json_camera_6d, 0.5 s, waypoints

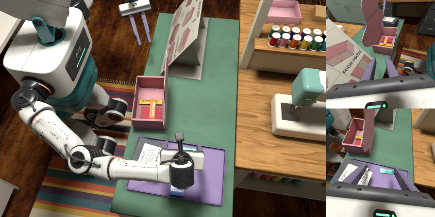R 68 134 945, 7 -15 99, 100 6 -6, 102. L -82 -292 1151, 27 94 20, -94 30 -14, 34. Base. Camera 1016, -2 -49 -87
{"right": {"position": [0.068, 0.134, 0.945], "rotation": [0.052, -0.987, -0.150, 0.996, 0.062, -0.064], "gripper": 0.102}, "left": {"position": [-0.082, -0.292, 1.151], "rotation": [0.193, 0.146, -0.970, -0.944, 0.298, -0.143], "gripper": 0.034}, "base": [0.000, 0.000, 0.000]}

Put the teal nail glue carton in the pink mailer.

{"right": {"position": [0.069, 0.134, 0.945], "rotation": [0.053, -0.987, -0.149, 0.996, 0.063, -0.064], "gripper": 0.102}, "left": {"position": [-0.082, -0.292, 1.151], "rotation": [0.194, 0.146, -0.970, -0.944, 0.297, -0.144], "gripper": 0.034}, "base": [0.045, 0.000, 0.000]}
